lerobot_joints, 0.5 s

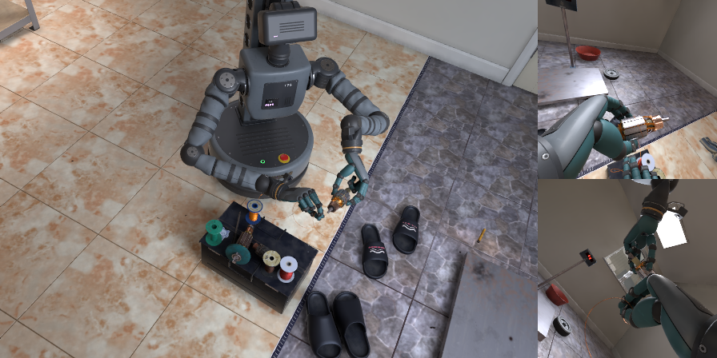R joints 57 38 -83 100 109 35 -67, 559 9 399, 85 39 -36, 17 43 89, 0, tips 15 42 124, 23 50 125, 6 49 124, -10 40 63, -21 39 57. L joints 76 31 -52 102 41 -85 111, 578 53 516, 41 -64 -65, -79 -61 9, 34, tips 13 -21 124, 23 -72 125, 5 -70 125, -10 -43 56, -22 -42 51. Torso joints 114. Camera 1254 -508 1595, -57 26 -78, 29 95 11
{"right_j1.pos": 56.7, "right_j2.pos": 38.3, "right_j3.pos": -83.0, "right_j4.pos": 99.7, "right_j5.pos": 109.4, "right_j6.pos": 34.9, "right_j7.pos": -66.8, "right_grip.pos": 0, "right_thumb_x.pos": 15.1, "right_thumb_y.pos": 41.9, "right_thumb_z.pos": 123.7, "right_index_x.pos": 23.3, "right_index_y.pos": 49.7, "right_index_z.pos": 125.3, "right_middle_x.pos": 5.7, "right_middle_y.pos": 49.0, "right_middle_z.pos": 124.4, "right_ring_x.pos": -9.6, "right_ring_y.pos": 39.8, "right_ring_z.pos": 63.2, "right_little_x.pos": -21.1, "right_little_y.pos": 39.2, "right_little_z.pos": 57.0, "left_j1.pos": 76.2, "left_j2.pos": 30.6, "left_j3.pos": -51.8, "left_j4.pos": 101.8, "left_j5.pos": 40.8, "left_j6.pos": -84.9, "left_j7.pos": 111.3, "left_grip.pos": 36, "left_thumb_x.pos": 12.7, "left_thumb_y.pos": -21.5, "left_thumb_z.pos": 124.3, "left_index_x.pos": 23.3, "left_index_y.pos": -71.7, "left_index_z.pos": 125.3, "left_middle_x.pos": 5.5, "left_middle_y.pos": -70.0, "left_middle_z.pos": 125.4, "left_ring_x.pos": -10.3, "left_ring_y.pos": -43.3, "left_ring_z.pos": 55.6, "left_little_x.pos": -22.0, "left_little_y.pos": -41.8, "left_little_z.pos": 51.1, "t1.pos": 114.1}

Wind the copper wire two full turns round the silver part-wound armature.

{"right_j1.pos": 61.7, "right_j2.pos": 40.8, "right_j3.pos": -87.0, "right_j4.pos": 98.9, "right_j5.pos": 104.5, "right_j6.pos": 31.3, "right_j7.pos": -75.0, "right_grip.pos": 0, "right_thumb_x.pos": 16.3, "right_thumb_y.pos": 51.5, "right_thumb_z.pos": 120.2, "right_index_x.pos": 21.9, "right_index_y.pos": 44.8, "right_index_z.pos": 123.4, "right_middle_x.pos": 5.3, "right_middle_y.pos": 43.2, "right_middle_z.pos": 122.0, "right_ring_x.pos": -9.6, "right_ring_y.pos": 39.8, "right_ring_z.pos": 58.6, "right_little_x.pos": -20.7, "right_little_y.pos": 39.5, "right_little_z.pos": 53.5, "left_j1.pos": 77.8, "left_j2.pos": 31.6, "left_j3.pos": -45.4, "left_j4.pos": 95.5, "left_j5.pos": 50.1, "left_j6.pos": -88.9, "left_j7.pos": 113.2, "left_grip.pos": 21, "left_thumb_x.pos": 18.3, "left_thumb_y.pos": -56.6, "left_thumb_z.pos": 112.2, "left_index_x.pos": 21.2, "left_index_y.pos": -53.7, "left_index_z.pos": 120.2, "left_middle_x.pos": 5.5, "left_middle_y.pos": -53.4, "left_middle_z.pos": 118.5, "left_ring_x.pos": -10.6, "left_ring_y.pos": -42.6, "left_ring_z.pos": 56.0, "left_little_x.pos": -21.3, "left_little_y.pos": -40.9, "left_little_z.pos": 51.9, "t1.pos": 114.9}
